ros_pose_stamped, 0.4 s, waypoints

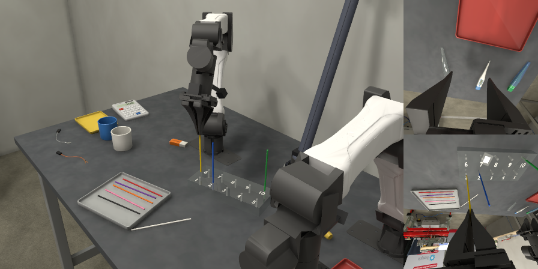R 220 -180 176, 43 22 -88, -46 89 0, 3. L 399 296 109, -5 -1 -100, 5 100 -2, 75. Camera 822 521 655, -58 -67 -47, -75 66 -2
right_pose: {position: {x: 0.2203, y: -0.1799, z: 0.1756}, orientation: {x: -0.229, y: 0.941, z: 0.060, w: 0.241}}
right_gripper: {position: 0.0027}
left_pose: {position: {x: 0.3986, y: 0.2964, z: 0.1088}, orientation: {x: -0.026, y: -0.999, z: 0.008, w: 0.025}}
left_gripper: {position: 0.0750}

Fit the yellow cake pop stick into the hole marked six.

right_pose: {position: {x: 0.1834, y: -0.1876, z: 0.1770}, orientation: {x: -0.219, y: 0.942, z: 0.061, w: 0.246}}
right_gripper: {position: 0.0000}
